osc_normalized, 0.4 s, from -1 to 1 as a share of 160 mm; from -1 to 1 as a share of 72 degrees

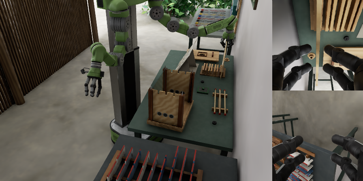R 330 -665 354, 27 -51 -82, -39 72 -57, 46, tips 18 -31 147, 18 31 147, -18 31 147, -18 -31 147. L 496 651 277, -15 30 -94, -91 -41 2, 20, tips 18 18 147, 18 -18 147, -18 -18 147, -18 18 146. Base. Camera 1314 -1287 1085, -60 59 -54, 72 69 -4

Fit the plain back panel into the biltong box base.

[0.000, 0.000, 0.000, 0.000, 0.000, 0.000, 0.27, 0.000, 0.000, 0.000, 0.000, 0.000, 0.000, 0.000, 0.000, 0.000, 0.000, 0.000, 0.000, 0.000, 0.002, -0.159, 0.000, 0.000, 0.000, 0.68, 0.000, 0.000, 0.000, 0.000, 0.000, 0.000, 0.000, 0.000, 0.000, 0.000, 0.000, 0.000, 0.000, 0.000, 0.000]
